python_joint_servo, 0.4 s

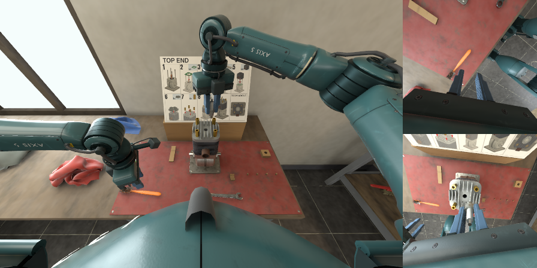R joints 96 16 -81 81 -86 102 -133, 487 -34 323, -1 -1 -100, 32 -95 0, 19. L joints 97 58 -111 137 -98 78 9, 305 200 177, 1 0 -100, -94 -33 -1, 28. Torso joints 448. Base. Head 0 46. Camera 110 1 591, 70 0 -72, 0 -100 0
right.servo_j([1.670, 0.276, -1.410, 1.418, -1.501, 1.778, -2.314])
right.gripper.move(0.019)
left.servo_j([1.700, 1.015, -1.929, 2.396, -1.719, 1.354, 0.154])
left.gripper.move(0.028)
torso.move(0.448)
base.move(0.000, 0.000, 0.000)
head.move(-0.001, 0.801)

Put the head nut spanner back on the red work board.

right.servo_j([1.637, 0.229, -1.432, 1.396, -1.534, 1.738, -2.335])
right.gripper.move(0.010)
left.servo_j([1.819, 1.452, -1.857, 2.380, -1.580, 1.519, -0.147])
